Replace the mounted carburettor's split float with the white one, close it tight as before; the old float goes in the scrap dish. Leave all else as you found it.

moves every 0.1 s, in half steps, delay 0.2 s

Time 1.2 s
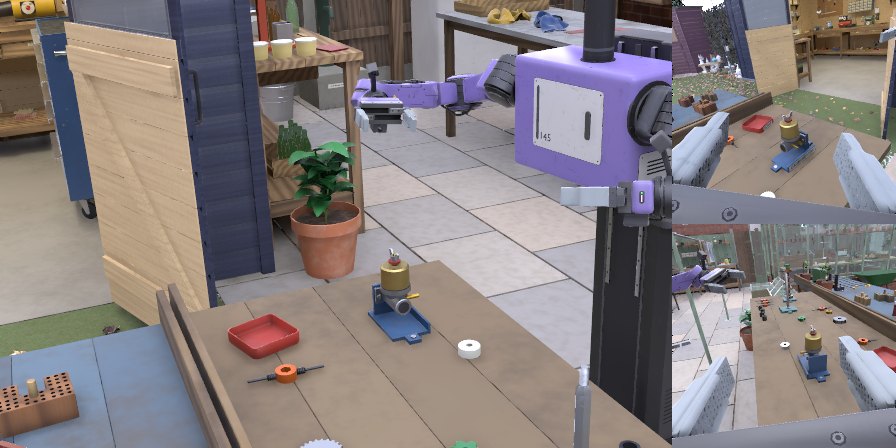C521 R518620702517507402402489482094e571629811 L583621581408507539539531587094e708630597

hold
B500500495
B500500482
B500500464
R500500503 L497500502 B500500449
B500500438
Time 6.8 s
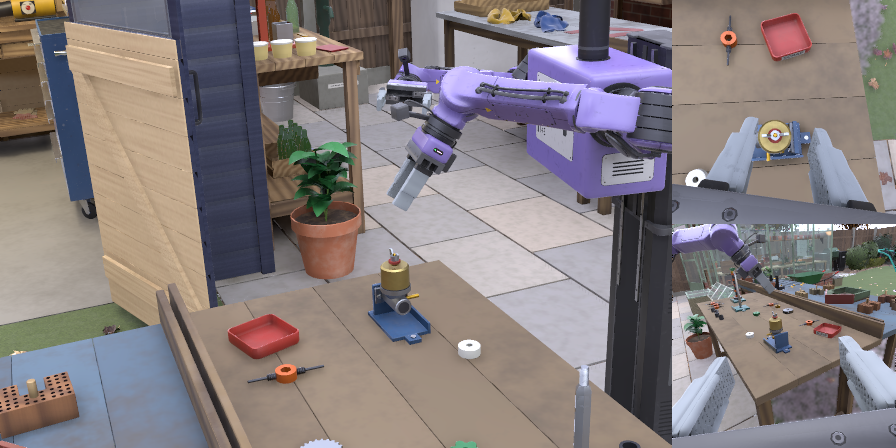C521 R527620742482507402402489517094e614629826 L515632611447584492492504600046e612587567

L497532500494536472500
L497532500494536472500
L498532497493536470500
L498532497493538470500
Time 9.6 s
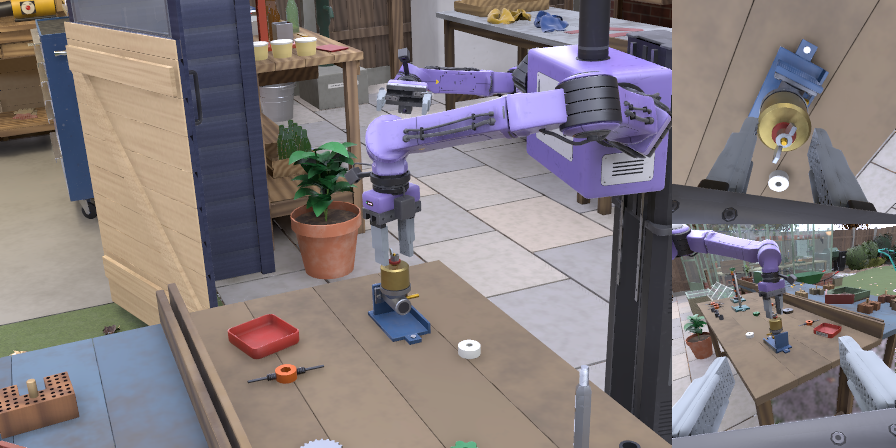C521 R527620742482507402402489517094e614629826 L514657609501600500581500559046e589583578

L500500500500500500487
L500500500500492500500
L500500500500454500500
L501500502500410500500
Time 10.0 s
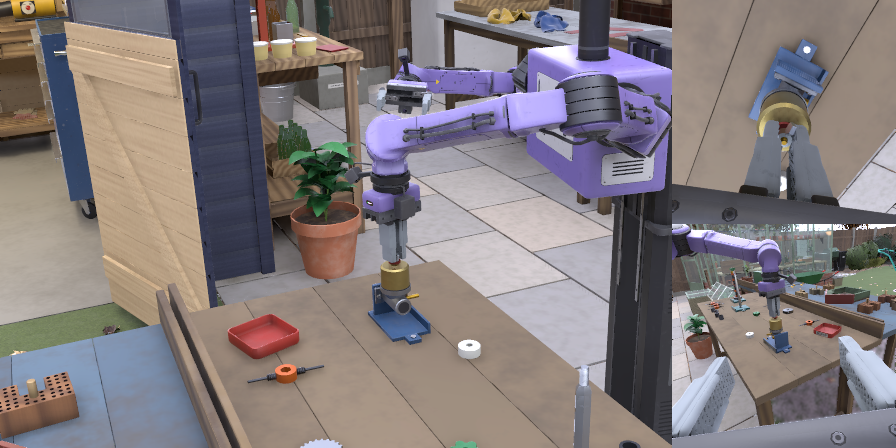C521 R527620742482507402402489517094e614629826 L514656609501600500581500559012e589583578

L501500502500376500500
L501500502500362500500
L501500502500358500500
L500500500500358500500
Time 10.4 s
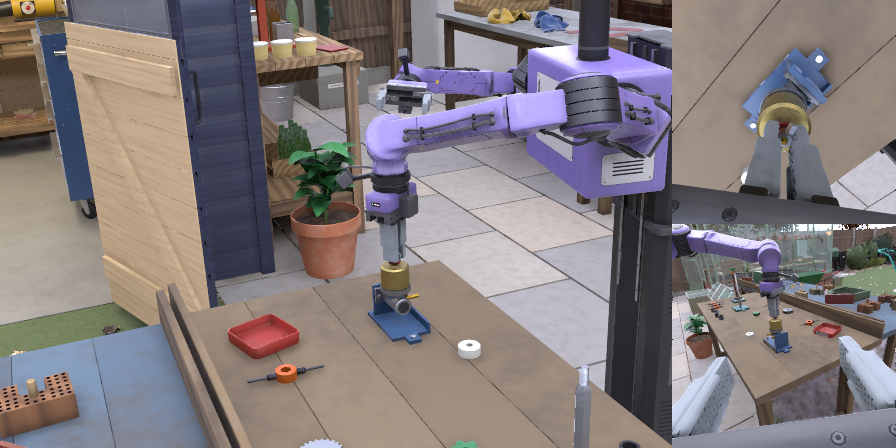C521 R527620742482507402402489517094e614629826 L514656609501600500543500591012e589584578

L500500500500358500500
L500500500500358500500
L500500500500358500500
L500500500500356500500
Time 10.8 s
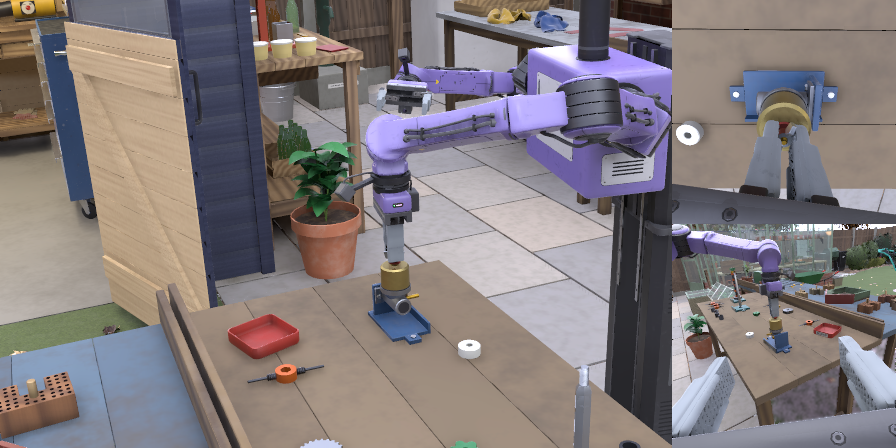C521 R527620742482507402402489517094e614629826 L514656609500600501463500593012e590585578

L500500500500356500500
L500500500500356500500
L500500500500358500500
L500500500500358500500
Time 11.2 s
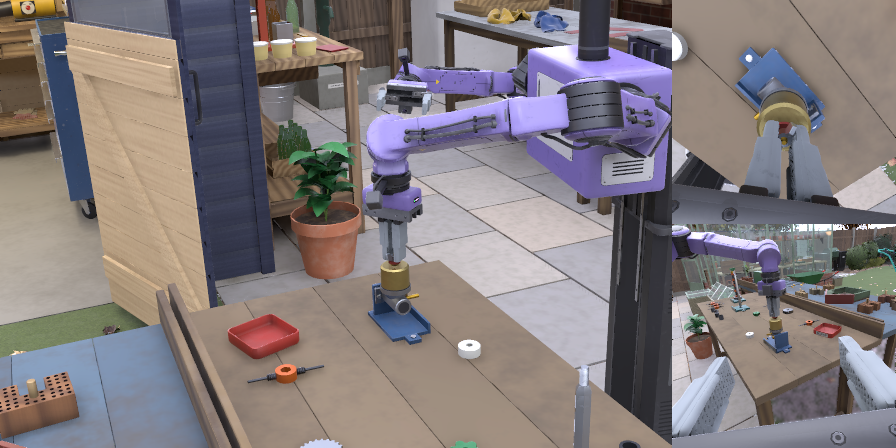C521 R527620742482507402402489517094e614629826 L514656609500600501407499536012e590585577

L500500500500358500500
L500500500500364500531
L500500500502402499500
L500500500502446499500
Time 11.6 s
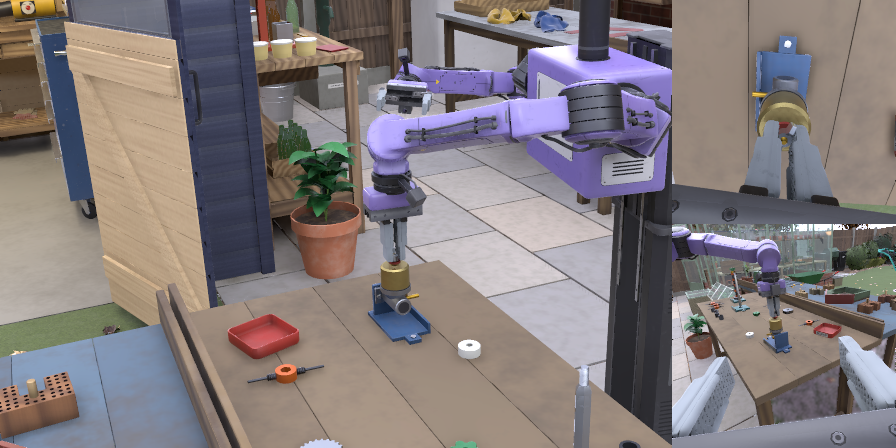C521 R527620742482507402402489517094e614629826 L514656609499600500410499456012e590586577

hold
L500500500500502500500
L501500502500546500500
L501500502500590500500
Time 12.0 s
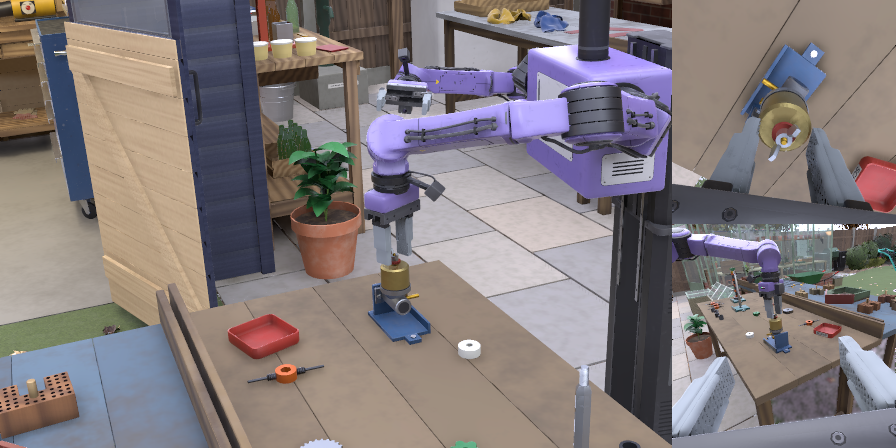C521 R527620742482507402402489517094e614629826 L514656609500600501429500429043e590586577

L500498500500624500500
L500500500500638500500
L500500500500642500500
L502500499500642500500
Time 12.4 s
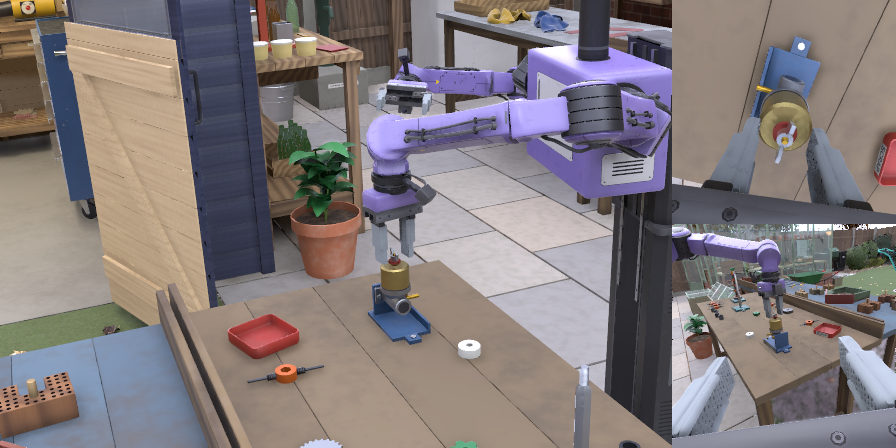C521 R527620742482507402402489517094e614629826 L514656609500600501404500472043e590586577

L500500500500642500500
L500500500500644500500
L500500500500644500500
L500500500500644500500
